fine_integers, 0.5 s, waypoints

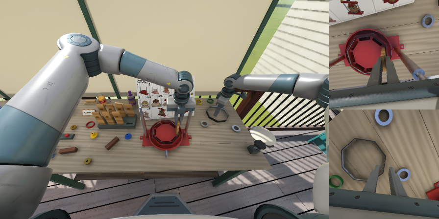R 650 -383 81, 0 0 -100, -75 66 0, 28. L 508 -86 172, 3 -1 -100, -1 -100 1, 11. Base. Head -1 46. Camera 137 -4 664, 69 -1 -72, -2 -100 0
64984,-38323,8106,12944,-28614,-17,2768,50818,-8572,17234,31291,-89,423,1124,0,0,0,-192,8036

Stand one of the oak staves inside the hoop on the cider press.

64970,-38327,8119,12942,-28615,-5,2768,50826,-8568,16947,31289,-84,406,3087,6,2,-1,-201,8034
